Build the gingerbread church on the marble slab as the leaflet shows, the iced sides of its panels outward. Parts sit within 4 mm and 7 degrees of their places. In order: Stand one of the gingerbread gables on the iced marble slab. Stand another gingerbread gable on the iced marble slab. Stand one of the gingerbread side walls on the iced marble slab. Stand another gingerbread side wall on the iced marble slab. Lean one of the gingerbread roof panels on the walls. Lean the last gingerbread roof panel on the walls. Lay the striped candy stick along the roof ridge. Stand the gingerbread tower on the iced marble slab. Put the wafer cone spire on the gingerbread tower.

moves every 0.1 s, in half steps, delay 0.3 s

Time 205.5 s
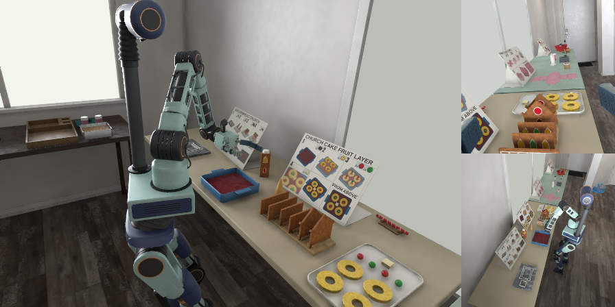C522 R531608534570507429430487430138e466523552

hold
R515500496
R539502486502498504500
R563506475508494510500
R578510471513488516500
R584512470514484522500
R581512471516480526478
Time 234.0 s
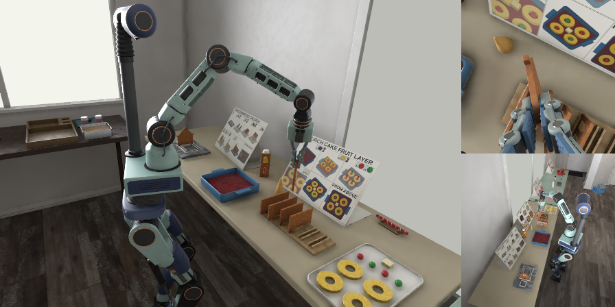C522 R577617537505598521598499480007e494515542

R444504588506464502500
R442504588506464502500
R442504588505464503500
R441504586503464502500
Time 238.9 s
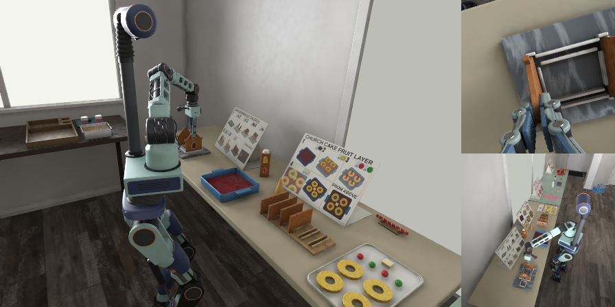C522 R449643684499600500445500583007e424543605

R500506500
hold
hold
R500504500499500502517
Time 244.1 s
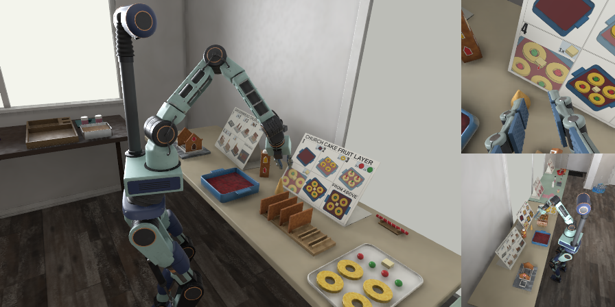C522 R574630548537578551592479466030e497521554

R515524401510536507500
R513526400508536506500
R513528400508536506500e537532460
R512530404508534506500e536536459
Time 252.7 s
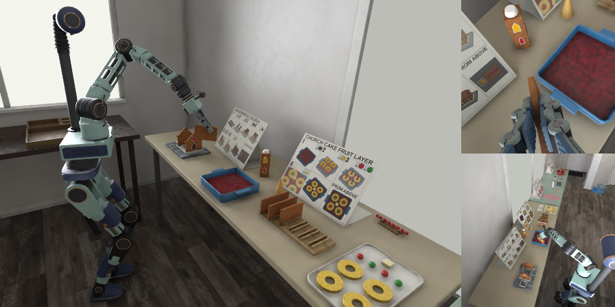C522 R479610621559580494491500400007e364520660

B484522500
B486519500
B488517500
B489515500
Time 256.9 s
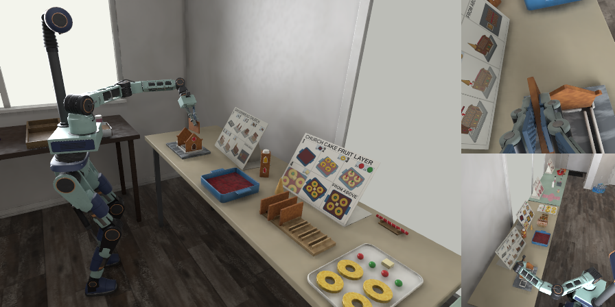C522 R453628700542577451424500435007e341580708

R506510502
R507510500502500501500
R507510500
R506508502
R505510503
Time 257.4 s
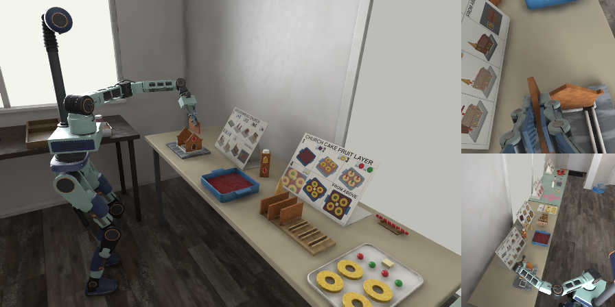C522 R454629701542577451424500435007e342581707

R504510501
R503510500502500501500
R502510501
R499512502
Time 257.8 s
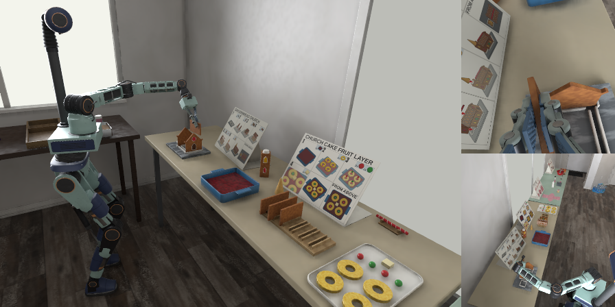C522 R455631701541577452424500435007e344582707

R499512502
R498510503
R499510502
R499512502
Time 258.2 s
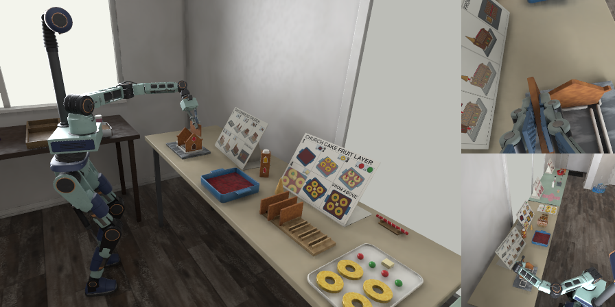C522 R455634701541578452424500435007e344583707

R500510500
R500510500500502500500
R500512500499506502500
R500510497499506502500
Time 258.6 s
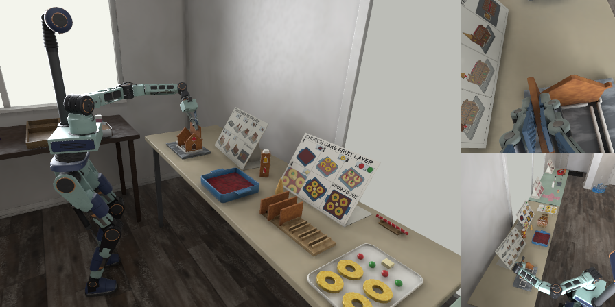C522 R455636701541578452424500435007e344584707

hold
R500500500
hold
hold
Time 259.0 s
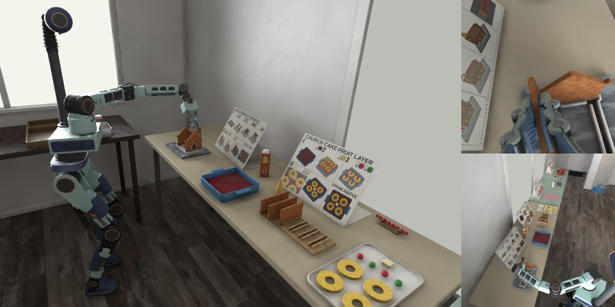C522 R455639701539578450422499438007e346585706

R498524499501508498500
R497550498501516498500
R500562497498514499500
R500558500
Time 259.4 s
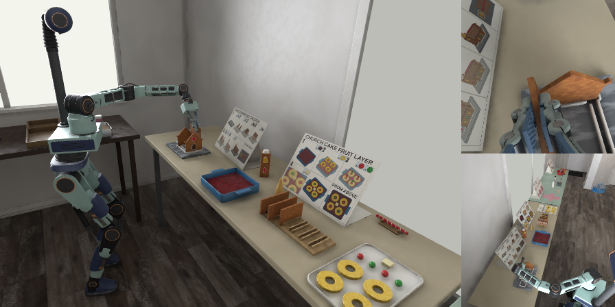C522 R455639701539578450421500438007e346586706

R500546500
R499534502
R499526502502500501500
R500518500
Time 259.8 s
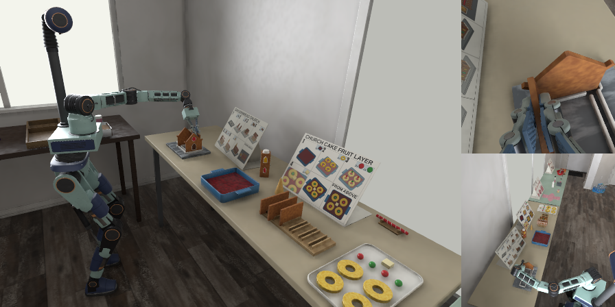C522 R455652701535577447417500445007e350593704

R500508500
R500502500
hold
hold
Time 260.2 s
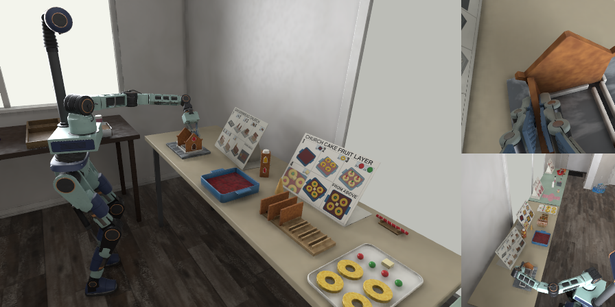C522 R455657701535577447417500445007e350595704

R500502500500500500515
hold
hold
hold
hold
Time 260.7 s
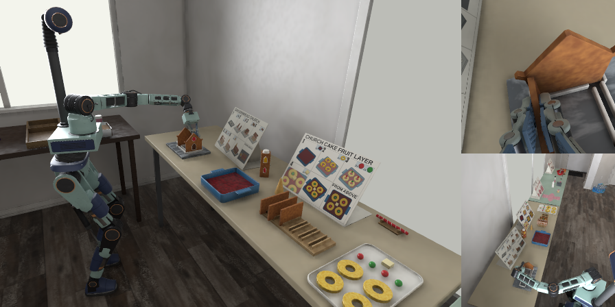C522 R455657701535577447417500445013e350595704

hold
R498476503
R495450507
R494432508502496501500
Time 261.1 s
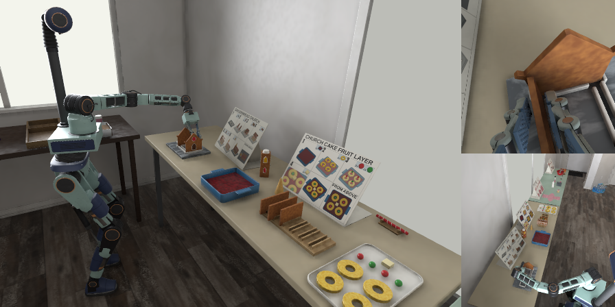C522 R455657701535577447417500445022e350595704

R495428507503490502500
R499414494505480503500
R502404477505470506503
R510422444505466506500
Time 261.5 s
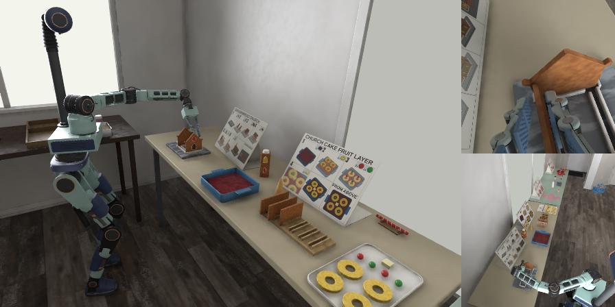C522 R454644702536578449419500442022e347588706

R520448416505466506504
R527476399504464508500
R527490396503464507500
R526500394503464507500e524434473
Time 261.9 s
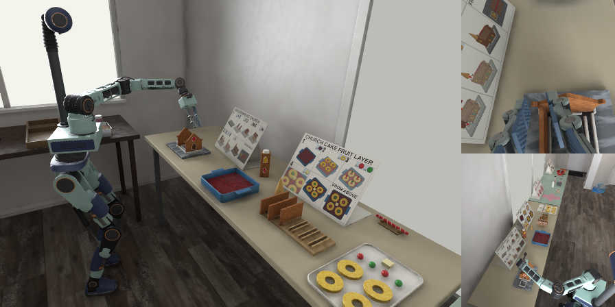C522 R456627691544582463435500424026e339572707

R524502400501466506504
R522502420500474503500
R514500446500482500500
R506500475500490500500
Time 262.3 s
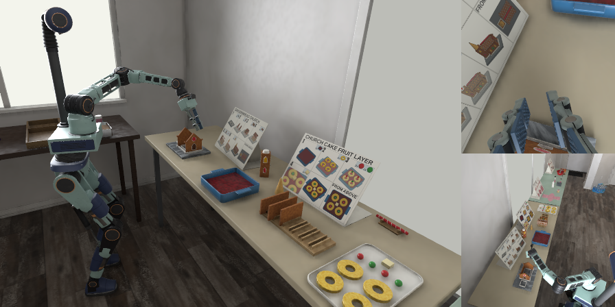C522 R462626669548585477457500410030e344557701

R503500492
hold
hold
hold
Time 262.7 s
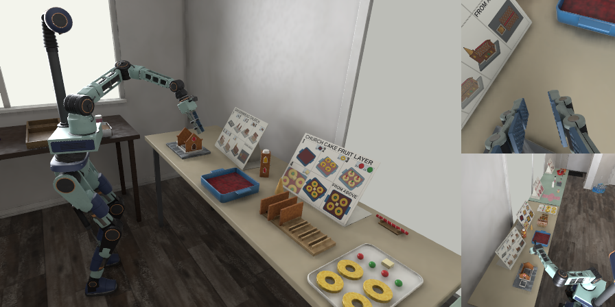C522 R465626661549585482466500406030e348550697

B501498500
B503495500
B505492500
B506489500
B508485500
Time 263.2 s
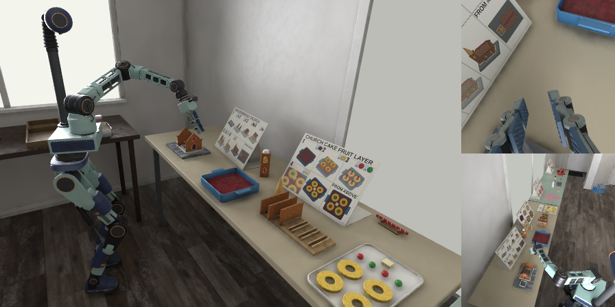C522 R465626661549585482465500406030e348551697

B510482500
B512480500
B514477500
B515474500
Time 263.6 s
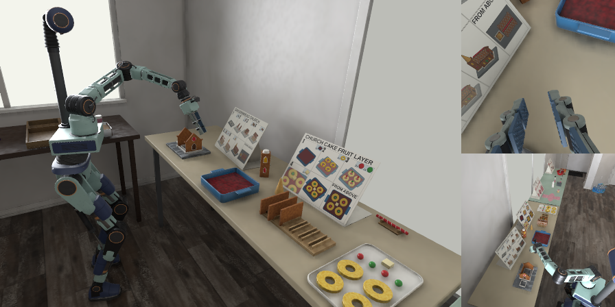C522 R469626657549585482465500406030e353551692

B516471500
B517470500
B519468500
B519466500
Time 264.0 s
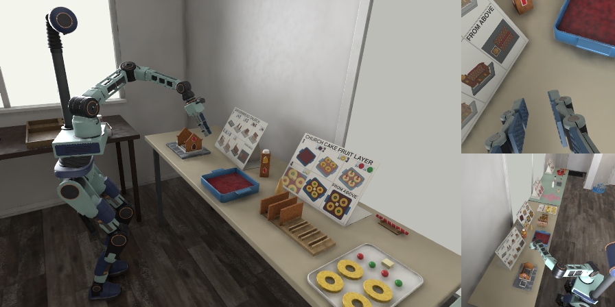C522 R479626649549585482465500406030e363551683

B520464500
B521463500
B522462500
B522461500
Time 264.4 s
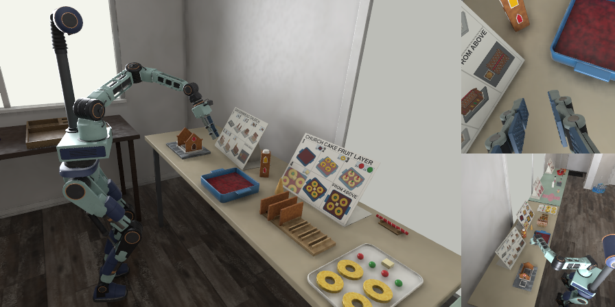C522 R491626637549585482465500406030e375551672

B523461500
B522461501
B522461501
B522461500
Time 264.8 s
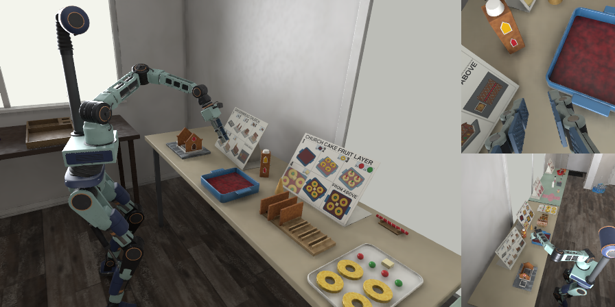C522 R505626624549585482465500406030e389551659

B522462500
B521464500
B521465500
B520466500
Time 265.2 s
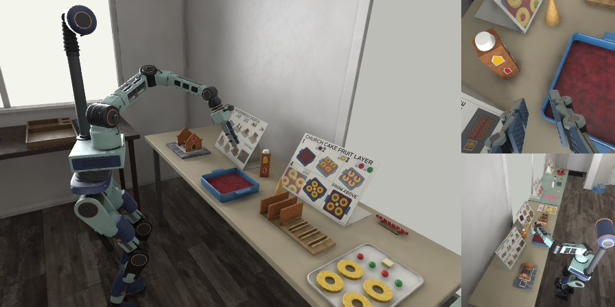C522 R519626611549585482465500406030e404551645

B518467500
B517469500
B516472500
B515475500
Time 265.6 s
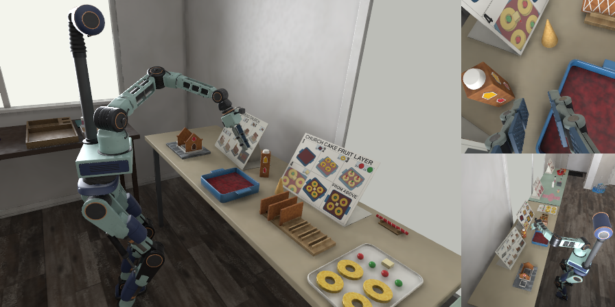C522 R532626599549585482466500406030e416551634

B513477500
B511480500
B510483500
B508486500
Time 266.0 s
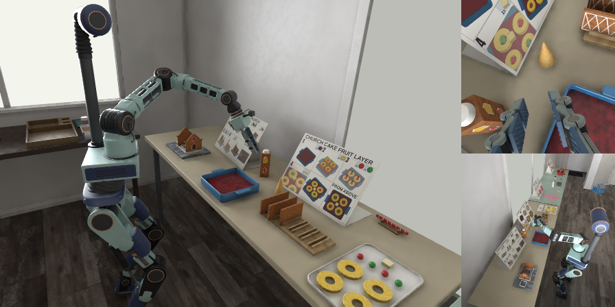C522 R542626590549585482466500406030e426551625

B507488500
B505492500
B503495500
hold
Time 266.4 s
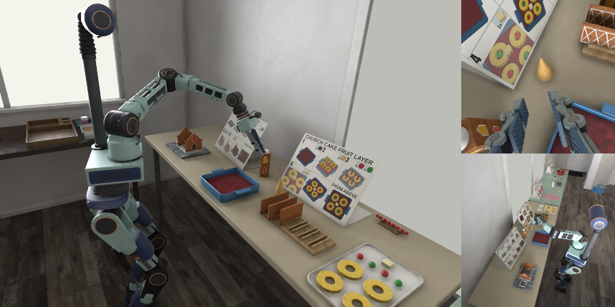C522 R548626584549585482466500406030e431551620

hold
hold
hold
hold
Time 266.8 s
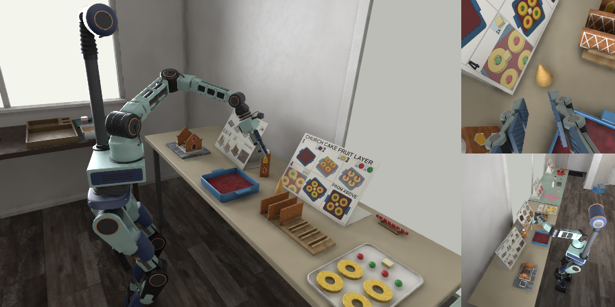C522 R550626583549585482466500406030e433551619

R506492477500494500500
R515484452501486498500
R524482424501478498500
R528484412501472498500
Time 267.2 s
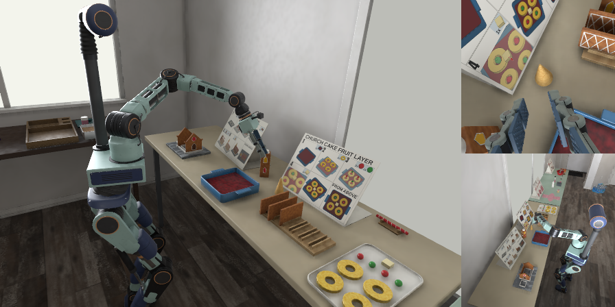C522 R550626581550585483467500406030e433550618

R529486403501468498500e557438416
R530486401502466497500e559448409
R530492401501466496500
R529498403501468496500
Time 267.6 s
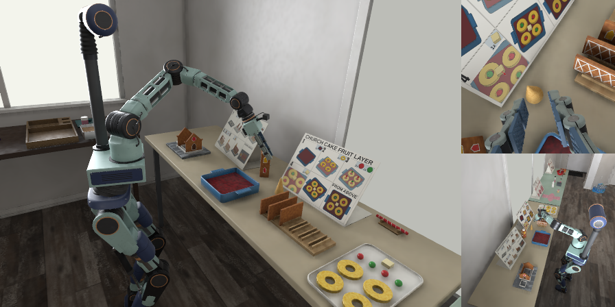C522 R556622563553584493486501401030e444537603

R529506400501468496500
R528518402501468496500
R525532405500468493500e567524408
R525542410500468493500e566540410
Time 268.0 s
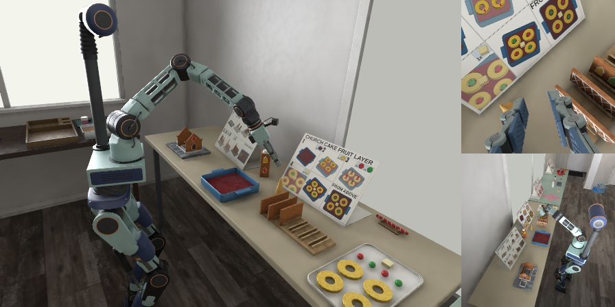C522 R563621541556583507510501401030e457531582

R522550413500468493500e565550404
R521556415503468492500e562558399
R523560423503468492500
R521562432501470491500
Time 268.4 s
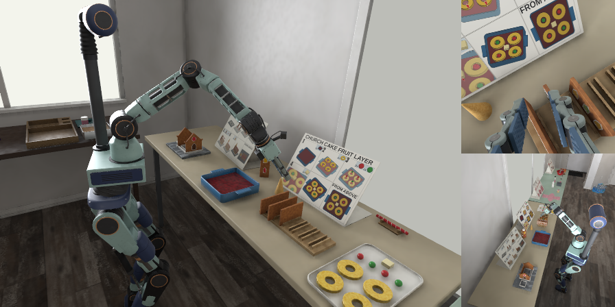C522 R569630521556580521534500406030e472539562

R518558454500478493500
R513544478501488496500
R509524494
hold
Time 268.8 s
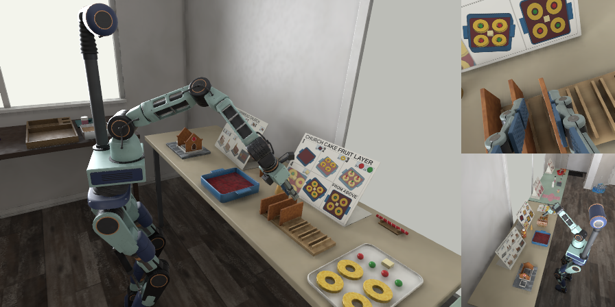C522 R574642506555577534553499415030e482553542

R500498500500500500500
hold
hold
R507516507
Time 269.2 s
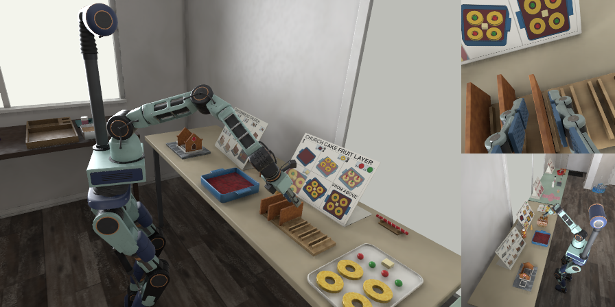C522 R575645506554576535555499417030e483556539

R515532513498500499490
R518540515
R518538513
R516530509500500500500
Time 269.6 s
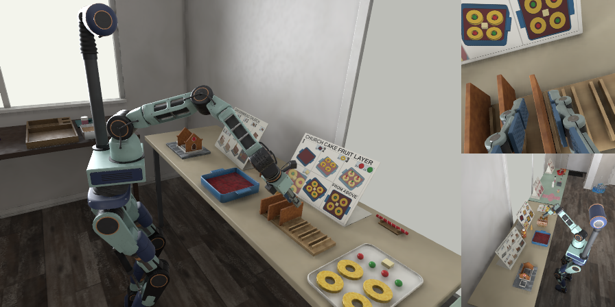C522 R577648507555576535555499417029e483558539

R513524506
R507514505
hold
hold
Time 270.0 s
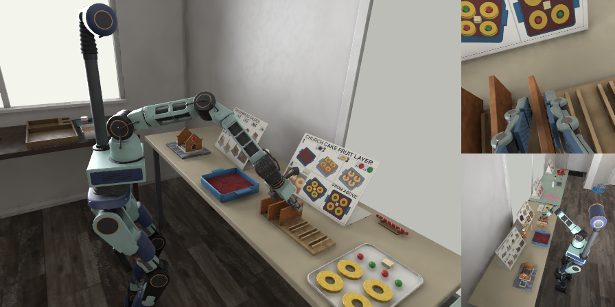C522 R580655509554576535555499417020e485564539

R502498501500500500480
hold
R500500500
hold
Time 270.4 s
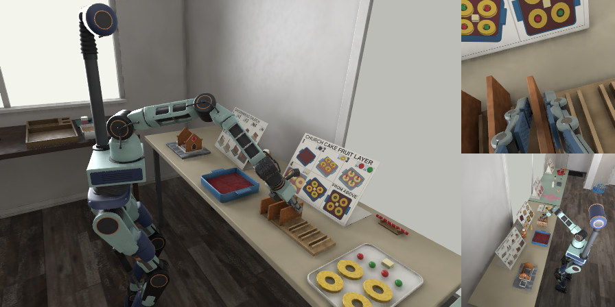C522 R580656510554576535555499417018e485564539

hold
hold
hold
hold
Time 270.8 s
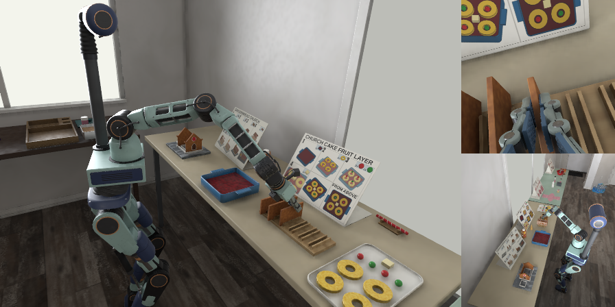C522 R580656510554576535555499417007e485564539

R500476500
R499450502
R497424508
R491414516500498500500
R483410537500496500500
R473420559500492500500
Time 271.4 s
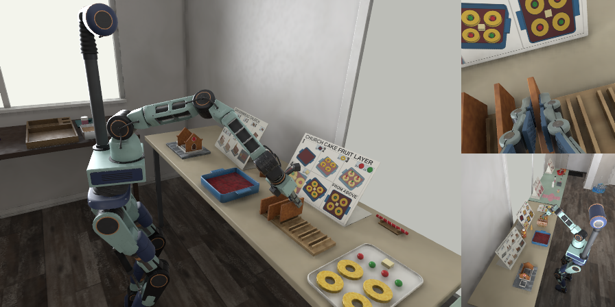C522 R580646510555576535555499417007e483558541

R466438579500488500500
R458458590502484501500e468452556
R454472597502480501500e469460554
R450482599502476501500
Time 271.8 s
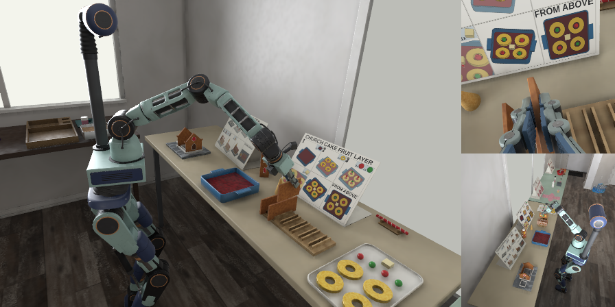C522 R575629522554576538559498419007e477543550

R448488598502476501500
R447494600502476501500
R444494600502476501500
R444494597502478501500
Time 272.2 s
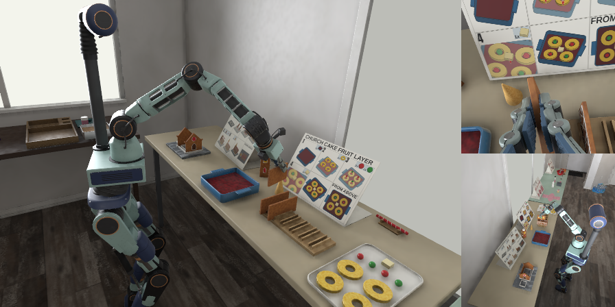C522 R564624543547575546571498429007e469534561

R441492593500478500500e461474538
R440492592500476500500e461474538
R437492593502476501500e459472530
R435490591502476501500e458472524
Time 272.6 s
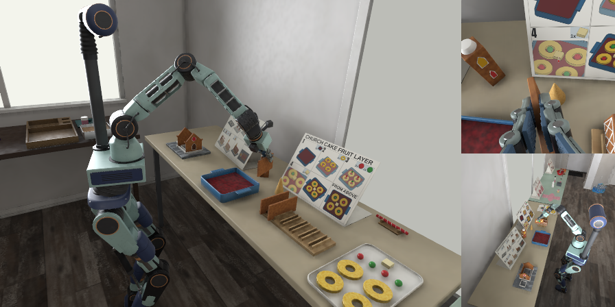C522 R551623564540575553581498442007e460527569

R434490590502478501500
R433490588500478503500
R434490586500476503500
R433490585500476500500
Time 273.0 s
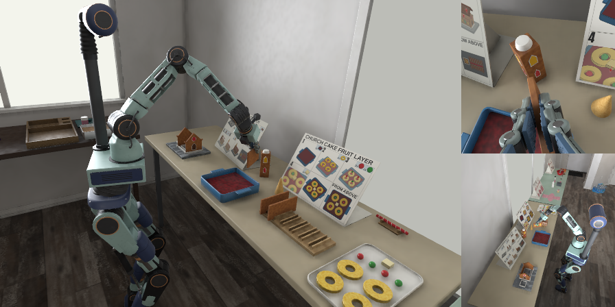C522 R537621584530575559590498457007e450520575

R430490585500478500500e451478517
R427490586500478500500e454482517
R427490586500478503500
R428492584500478503500
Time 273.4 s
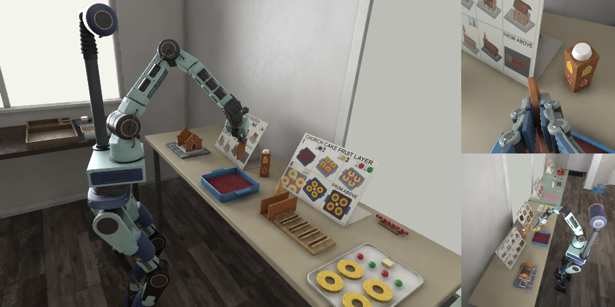C522 R521619602520575563596498472007e440515579

R428494581500478500500
R427494583500478500500
R425496582500476500500e465492512
R426498580500476500500e467496516
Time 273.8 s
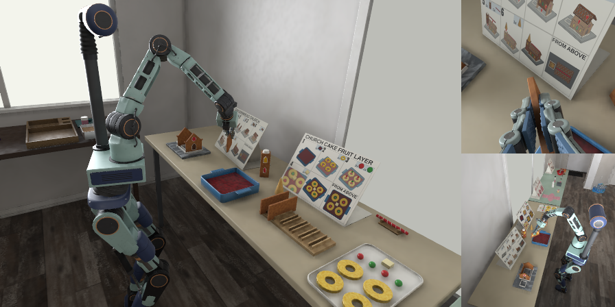C522 R505617621509575565599499488007e430511580

R425500582499478502500
R425500582499478502500
R425500579500478500500
R425502579500478500500
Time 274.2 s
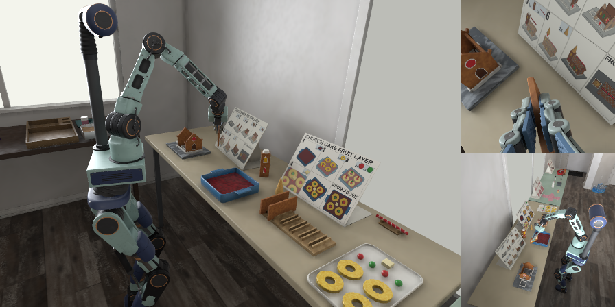C522 R488617639497576565600499505007e423509583

R423502581500478500500
R423504581500478500500e478510528
R425506579500478500500e477512533
R422510579500478500500e480516532
